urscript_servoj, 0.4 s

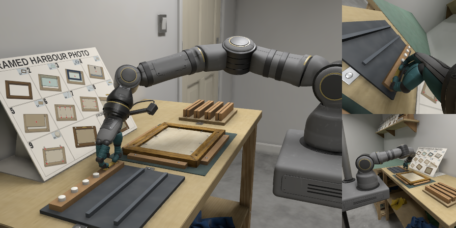R joints 11 75 69 65 -35 52 -56, 533 300 22, 0 3 -100, 0 100 3, 12, tips 14 22 91, 14 56 92, 5 37 59. Torso joints 538. Base. Camera 108 904 352, 39 -88 -27, -91 -40 0
servoj([0.1999, 1.3067, 1.2015, 1.1281, -0.6059, 0.9068, -0.9811])
rq_move(217)
set_thumb([0.014, 0.022, 0.091])
set_index([0.014, 0.056, 0.092])
set_middle([0.005, 0.037, 0.059])
set_torso([0.538])
set_base([0.000, 0.000, 0.0000])

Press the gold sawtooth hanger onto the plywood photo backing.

servoj([0.2743, 1.2783, 1.2589, 1.1665, -0.6225, 0.9581, -0.9735])
rq_move(255)
set_thumb([0.014, 0.025, 0.090])
set_index([0.015, 0.051, 0.090])
set_middle([0.005, 0.037, 0.057])
